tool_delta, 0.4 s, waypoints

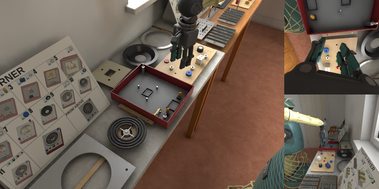R 162 542 690, 0 100 -1, -56 1 83, 45. Camera 664, 1 74 67, 100 -1 0

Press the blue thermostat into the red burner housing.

R403582500500499531507
